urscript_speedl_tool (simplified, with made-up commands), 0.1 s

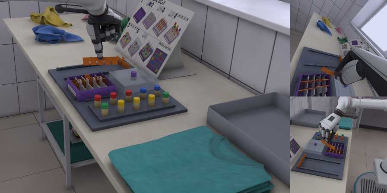R -136 463 1307, 7 99 11, 6 -11 99, 0, tips 21 56 176, 24 73 178, 9 64 89, -14 60 80, -31 60 73. Base. Camera 1460, 2 43 90, 100 -5 0

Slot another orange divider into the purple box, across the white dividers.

speedl(in_tool([0.029, -0.110, -0.014, -0.04, 0.02, -0.63]), a=5)
rq_move(255)
set_thumb([0.000, 0.000, 0.000])
set_index([0.000, 0.000, 0.000])
set_middle([0.000, 0.000, 0.000])
set_ring([0.000, 0.000, 0.000])
set_little([0.000, 0.000, 0.000])
set_base([0.000, 0.000, 0.00])
